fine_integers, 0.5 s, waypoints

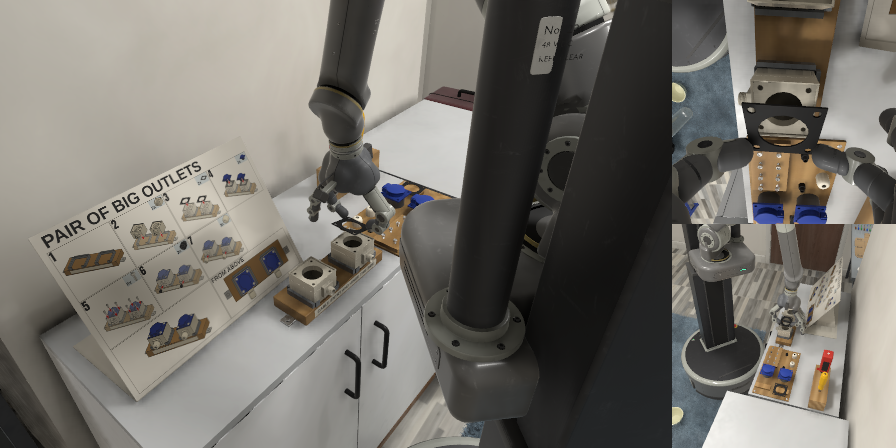R 453 216 113, 12 -14 -98, 71 71 -1, 49, tips 0 -38 161, 30 94 176, 0 34 161, -30 94 176. Base. Camera -335 336 674, 81 -8 -58, -10 -99 -1
45280,21600,11317,11373,27455,-1218,4911,0,-3841,16056,3034,9419,17627,0,3401,16063,-3034,9393,17601,0,0,0

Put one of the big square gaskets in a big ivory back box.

45306,21514,8493,10601,25460,-2597,3369,0,-3194,15828,3034,9408,17635,0,2620,15772,-3034,9402,17593,16,2,3
